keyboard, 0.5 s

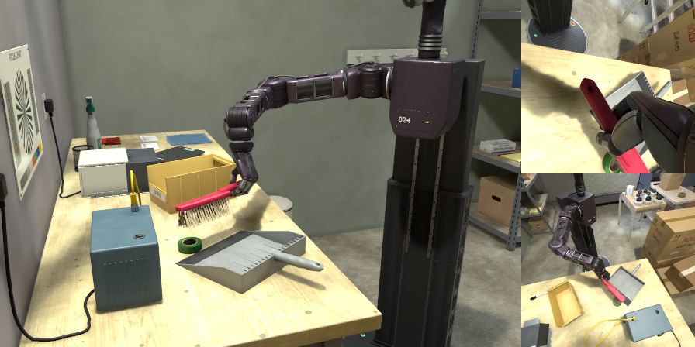R -68 442 1215, -52 85 9, 73 50 -48, 2, tips 13 25 102, 16 41 103, 4 38 102, -11 41 102, -23 48 91. Camera 556, 0 30 95, 100 0 0

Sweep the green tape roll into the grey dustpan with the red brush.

> a32 r2 w20 i8 j8 x2
